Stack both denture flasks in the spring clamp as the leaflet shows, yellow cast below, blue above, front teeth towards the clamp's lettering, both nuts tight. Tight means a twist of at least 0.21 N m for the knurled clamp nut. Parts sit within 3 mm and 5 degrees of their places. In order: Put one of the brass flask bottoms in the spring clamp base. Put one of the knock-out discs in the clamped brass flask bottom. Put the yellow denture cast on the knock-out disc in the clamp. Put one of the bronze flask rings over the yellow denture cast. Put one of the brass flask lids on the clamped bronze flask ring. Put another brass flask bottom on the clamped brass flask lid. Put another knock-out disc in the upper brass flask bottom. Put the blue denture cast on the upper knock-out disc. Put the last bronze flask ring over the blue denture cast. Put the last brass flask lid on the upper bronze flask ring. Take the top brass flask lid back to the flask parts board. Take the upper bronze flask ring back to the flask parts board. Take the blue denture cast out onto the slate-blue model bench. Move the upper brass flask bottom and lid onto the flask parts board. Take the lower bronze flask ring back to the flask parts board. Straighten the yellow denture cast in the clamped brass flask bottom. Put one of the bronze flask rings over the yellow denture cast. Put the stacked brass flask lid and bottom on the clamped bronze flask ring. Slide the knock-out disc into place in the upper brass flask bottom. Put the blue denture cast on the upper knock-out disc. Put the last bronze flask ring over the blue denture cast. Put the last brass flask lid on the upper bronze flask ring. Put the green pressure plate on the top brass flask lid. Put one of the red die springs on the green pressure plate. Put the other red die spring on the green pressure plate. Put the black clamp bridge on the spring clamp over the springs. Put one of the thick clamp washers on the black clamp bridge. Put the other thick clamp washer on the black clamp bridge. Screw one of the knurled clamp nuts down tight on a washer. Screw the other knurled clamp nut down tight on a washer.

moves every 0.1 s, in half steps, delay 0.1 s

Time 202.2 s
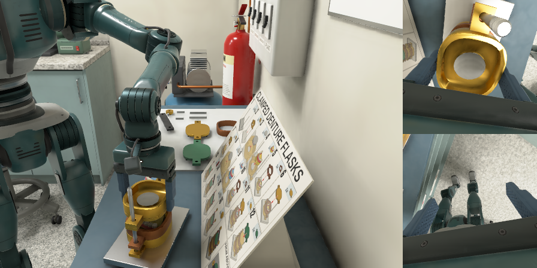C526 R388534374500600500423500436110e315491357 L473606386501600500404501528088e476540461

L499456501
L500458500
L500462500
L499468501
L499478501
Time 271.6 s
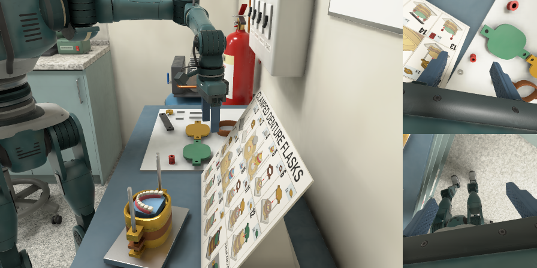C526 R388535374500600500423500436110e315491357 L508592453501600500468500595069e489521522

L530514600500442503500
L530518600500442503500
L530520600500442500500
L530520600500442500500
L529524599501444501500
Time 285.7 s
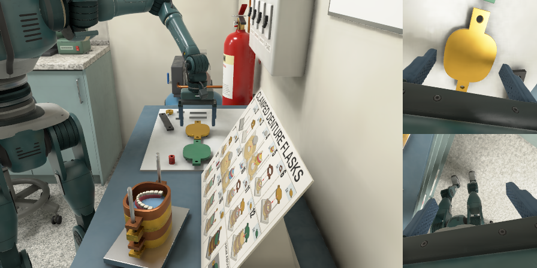C526 R388535374500600500423500436110e315491357 L498620515500600501400500501101e463516561

L501524499
L499512499
L500504500
hold
hold
L500500500499500501460
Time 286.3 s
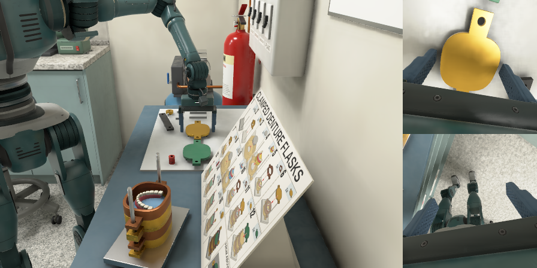C526 R388535374500600500423500436110e315491357 L498624515500600501400500501101e466517559

L500498500499500501460
L500498500500498500460
L500500500500500500460
L500498500500500500490
L500486497500500500490
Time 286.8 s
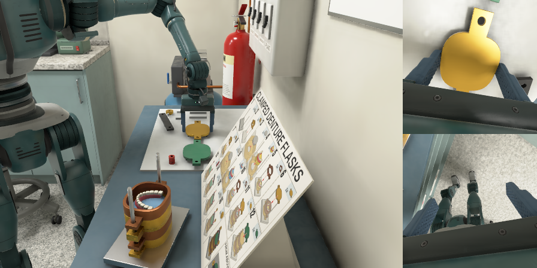C526 R388535374500600500423500436110e315491357 L498624515499600500400499501087e466517559

L500470494500500500490
L495448477500502500500e482498516
L488428454500504500500e484500512
L486426432500504500500e501504499
L483434417500506500500e520508484
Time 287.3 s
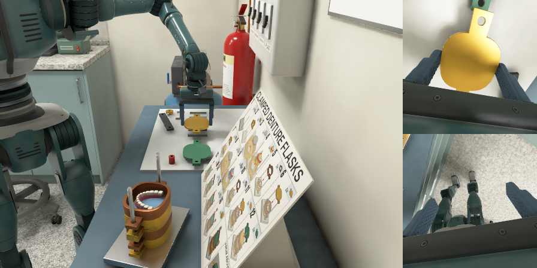C526 R388534374500600500423500436110e315491357 L497614509499600500400499502087e463517561

L481442409500506500500e534512469
L479448407501506501500
L478452406500506503500
L478454403499506501500
L477456401500506500500
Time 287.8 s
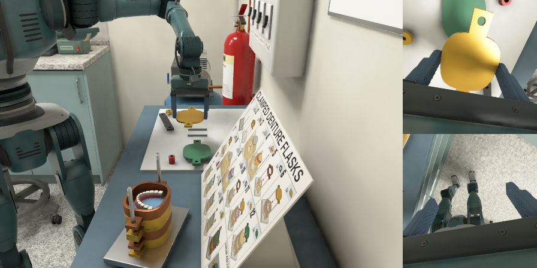C526 R388535374500600500423500436110e315491357 L492599484498600500400498507087e473519552

L478458400500508500500
L478460400500508503500
L480462402500506503500
L480464399500506500500
L478466397500508500500e531492401
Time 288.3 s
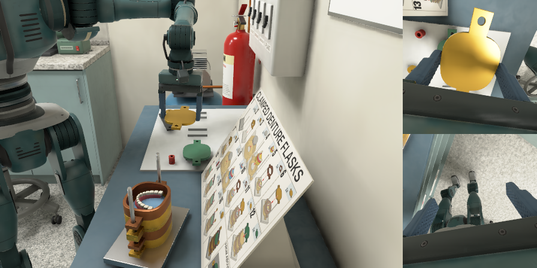C526 R388535374500600500423500436110e315491357 L486588456497600501401497513087e486520530

L478468397499508501500e522486398
L480470399499506501500
L478472397499506501500
L477474396500508500500
L477476396500506500500
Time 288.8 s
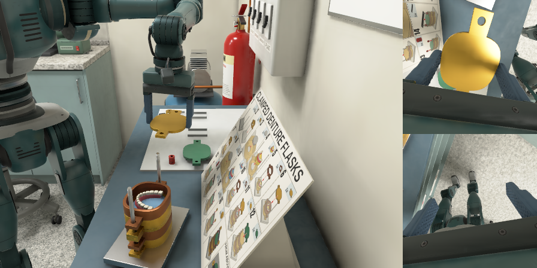C526 R388535374500600500423500436110e315491357 L481581427496600501402496519087e491518501

L477478396499506501500
L480484396499506501500
L480492396500504500500
L480504402500504500500
L482516416499504501500
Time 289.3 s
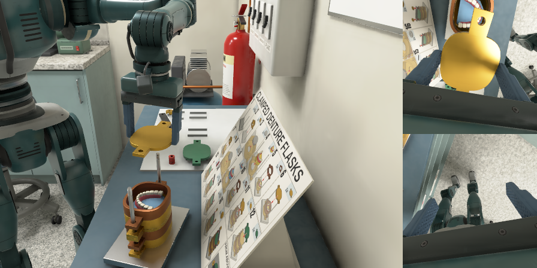C526 R388535374500600500423500436110e315491357 L475577398495600502403495525087e485517471

L489522447
L498522477
L503514494
hold
hold
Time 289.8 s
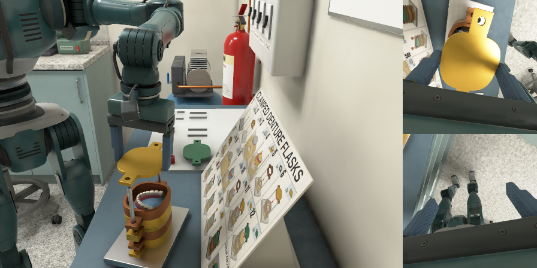C526 R388535374500600500423500436110e315491357 L472582385495600501404494527087e479521459

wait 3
L501494501
hold
hold
L499496501
hold
hold
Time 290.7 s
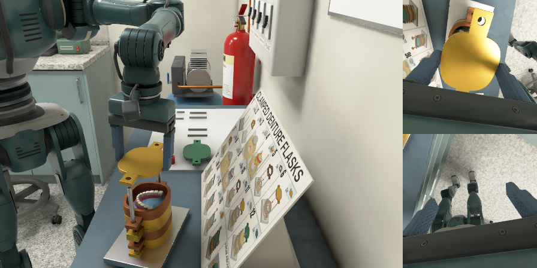C526 R388535374500600500423500436110e315491357 L472582385495600501404494527087e479521459

L500498500499502499500
hold
L500504500500502500500
L500510500
L500510500
L500508500
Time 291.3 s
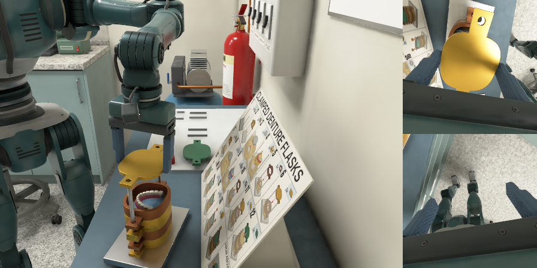C526 R388535374500600500423500436110e315491357 L472584385495600501404495528087e479521459

L500508500
L500508500
hold
hold
hold
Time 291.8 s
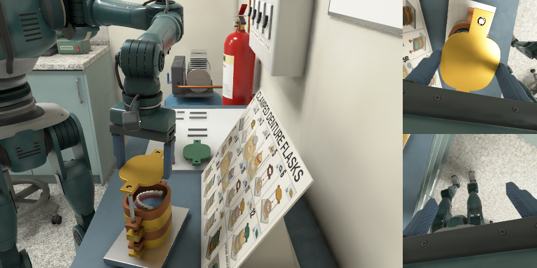C526 R388535374500600500423500436110e315491357 L472587385495600501404495528087e479523459

L501504501499500499500
L501512501
L503518500
L501514499
L501508499
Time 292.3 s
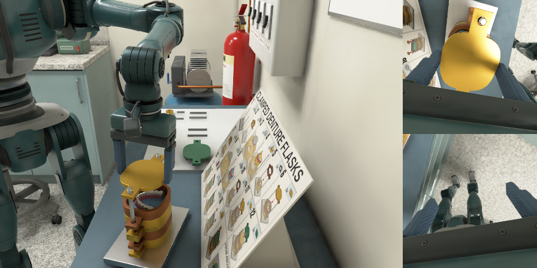C526 R388535374500600500423500436110e315491357 L473590385495600501404495527087e479524459

hold
hold
hold
L500510500497500494500
L499524501496500490500
L499536501
